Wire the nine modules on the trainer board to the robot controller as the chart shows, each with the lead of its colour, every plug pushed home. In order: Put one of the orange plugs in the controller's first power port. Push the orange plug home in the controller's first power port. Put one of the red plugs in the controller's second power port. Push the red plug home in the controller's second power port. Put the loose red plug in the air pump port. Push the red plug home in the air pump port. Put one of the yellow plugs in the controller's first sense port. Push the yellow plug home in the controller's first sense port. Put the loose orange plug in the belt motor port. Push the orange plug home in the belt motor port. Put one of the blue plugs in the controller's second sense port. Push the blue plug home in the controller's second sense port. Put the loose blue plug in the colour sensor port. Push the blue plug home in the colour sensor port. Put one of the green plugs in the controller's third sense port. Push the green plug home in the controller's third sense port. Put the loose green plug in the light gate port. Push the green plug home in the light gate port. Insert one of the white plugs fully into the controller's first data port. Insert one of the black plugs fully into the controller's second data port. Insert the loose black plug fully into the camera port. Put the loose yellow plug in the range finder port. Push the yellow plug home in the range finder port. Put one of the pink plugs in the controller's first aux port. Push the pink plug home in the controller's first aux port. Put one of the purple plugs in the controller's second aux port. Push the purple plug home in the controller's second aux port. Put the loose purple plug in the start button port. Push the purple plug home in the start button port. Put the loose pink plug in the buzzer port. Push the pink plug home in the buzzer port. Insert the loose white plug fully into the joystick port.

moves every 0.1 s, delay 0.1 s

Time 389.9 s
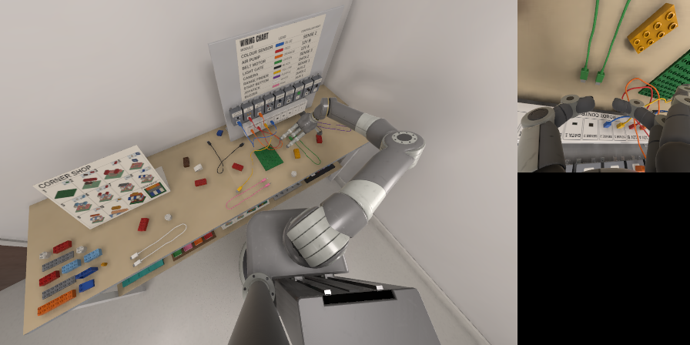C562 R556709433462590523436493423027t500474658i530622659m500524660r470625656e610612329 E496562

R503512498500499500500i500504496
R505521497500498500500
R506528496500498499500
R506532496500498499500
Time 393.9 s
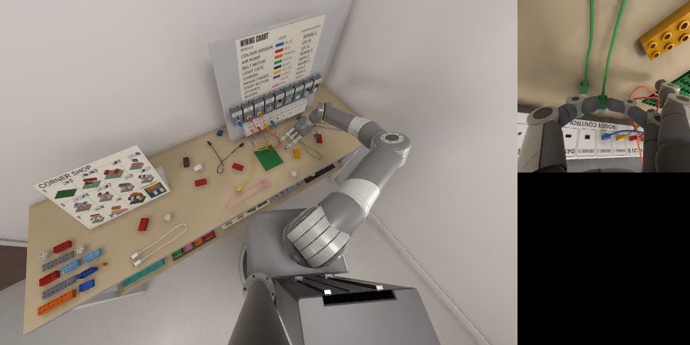C562 R553718436462590522440494420009t500481658i530596676m500514660r470595676e606618333 E496562

Ri500516490r500516491
Ri500515489r500516490
Ri500515489r500515489
Ri500511491r500512490
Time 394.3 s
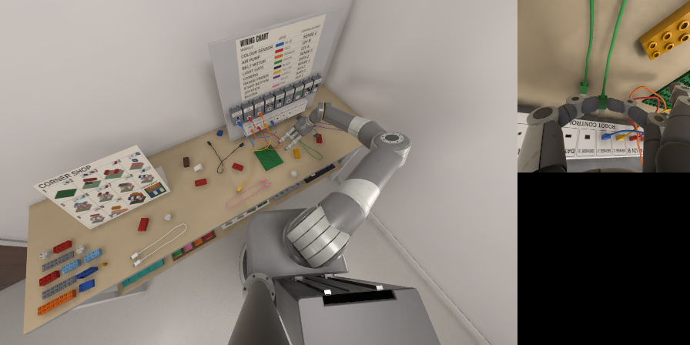C562 R553718436462590522440494420009t500481658i530615664m500514660r470616665e606618333 E496562

Ri500508493
Rr500505495
hold
hold
R500494500
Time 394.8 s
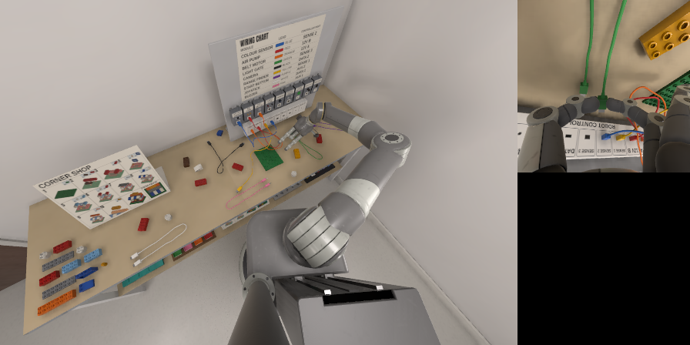C562 R553718436462590522440494420009t500481658i530622660m500514660r470623658e606618333 E496562

R499486501e502494499
R497476504500501500500e501488498
R493471506499504500500e498482501
R487475510499509500500e494483506
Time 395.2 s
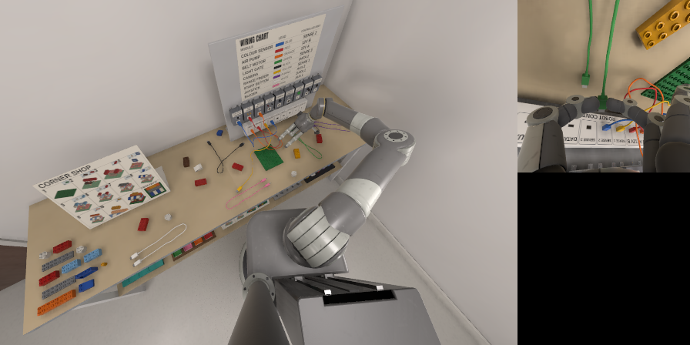C562 R552710437462590523439494421009t500481658i530622660m500514660r470623658e607615333 E496562

R481483515499513499500
R478498520499515499500
R477509522500514500500
R480516521500510500500
